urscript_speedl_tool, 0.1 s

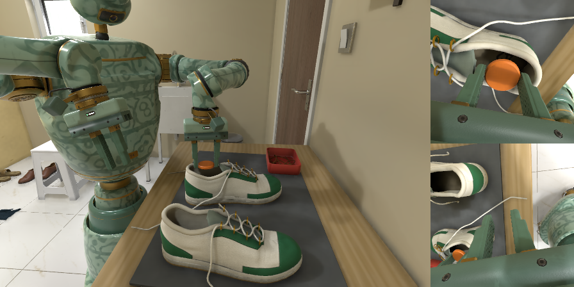R -205 213 434, 29 95 -14, -96 29 -3, 24. L -26 282 565, -1 100 -1, -99 -1 -13, 45. Base. Camera 406, 0 37 93, 100 0 0

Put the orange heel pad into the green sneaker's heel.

speedl(in_tool([0.000, 0.000, 0.000, 0.00, 0.00, 0.00]), a=5) # right
rq_move(200) # right
speedl(in_tool([0.002, -0.004, 0.106, -0.10, -0.03, 0.04]), a=5) # left
rq_move(161) # left
set_base([0.000, 0.000, 0.00])
